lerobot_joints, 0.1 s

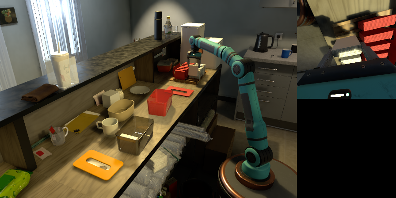R joints 54 20 65 0 95 54, 526 -638 148, 0 0 -100, 95 -30 0, 84. Base. Camera 553 1386 774, 17 -89 -43, -98 -18 -2
{"j1.pos": 53.9, "j2.pos": 19.8, "j3.pos": 65.3, "j4.pos": 0.0, "j5.pos": 94.9, "j6.pos": 53.8, "grip.pos": 76, "forward.pos": 0.0, "left.pos": 0.0, "turn_left.pos": 0.0}

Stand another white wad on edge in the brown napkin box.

{"j1.pos": 52.5, "j2.pos": 19.4, "j3.pos": 60.7, "j4.pos": 0.0, "j5.pos": 100.0, "j6.pos": 55.1, "grip.pos": 73, "forward.pos": 0.0, "left.pos": 0.1, "turn_left.pos": 0.0}
